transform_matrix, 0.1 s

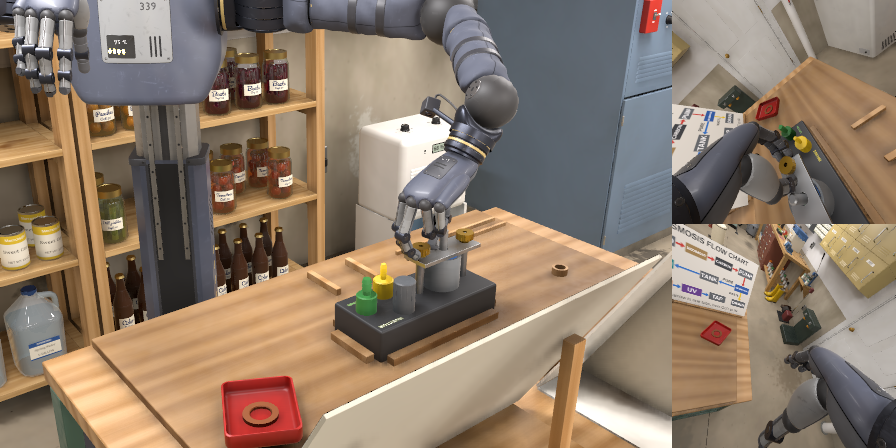R 506 -4 1224, 0 0 -100, 100 0 0, 96, tips 15 -12 123, 21 106 124, 4 106 125, -13 107 122, -28 104 102. L 517 460 979, -1 0 -100, -57 82 1, 25, tips 15 -27 124, 25 -67 125, 7 -67 125, -10 -43 56, -22 -42 51. Base. Camera 1510 294 1445, -92 4 -40, 4 100 0
right matrix: 0.000 1.000 -0.002 0.506 1.000 0.000 0.000 -0.004 0.000 -0.002 -1.000 1.224; gripper: 0.096; thumb: 0.015 -0.012 0.123; index: 0.021 0.106 0.124; middle: 0.004 0.106 0.125; ring: -0.013 0.107 0.122; little: -0.028 0.104 0.102
left matrix: -0.818 -0.575 -0.009 0.517 -0.575 0.818 0.005 0.460 0.004 0.009 -1.000 0.979; gripper: 0.025; thumb: 0.015 -0.027 0.124; index: 0.025 -0.067 0.125; middle: 0.007 -0.067 0.125; ring: -0.010 -0.043 0.056; little: -0.022 -0.042 0.051
base: 0.000 0.000 0.000

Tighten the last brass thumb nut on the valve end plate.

right matrix: 0.000 1.000 -0.001 0.507 1.000 0.000 0.000 -0.005 0.000 -0.001 -1.000 1.224
left matrix: -0.543 -0.840 -0.006 0.517 -0.840 0.543 0.009 0.458 -0.004 0.009 -1.000 0.979; gripper: 0.024; thumb: 0.015 -0.028 0.124; middle: 0.007 -0.066 0.125; ring: -0.010 -0.044 0.056
